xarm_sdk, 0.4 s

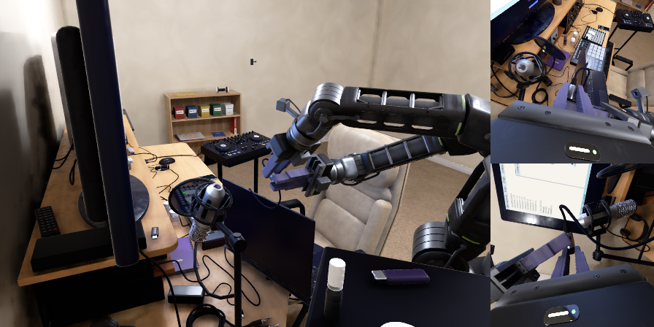R 312 486 436, -10 99 3, 39 6 -92, 14. L 341 487 457, 66 12 -74, 17 -98 0, 20. Camera -388 861 771, 87 -36 -34, -38 -92 0
right.set_servo_cartesian([312.0, 486.2, 435.9, -88.4, -23.0, 5.3])
right.set_gripper_position(110)
left.set_servo_cartesian([341.1, 487.3, 456.6, -180.0, -41.9, 10.0])
left.set_gripper_position(151)

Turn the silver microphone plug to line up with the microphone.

right.set_servo_cartesian([311.6, 486.6, 436.8, -88.3, -23.1, 5.2])
right.set_gripper_position(0)
left.set_servo_cartesian([341.4, 486.7, 455.9, -180.0, -41.9, 10.0])
left.set_gripper_position(237)
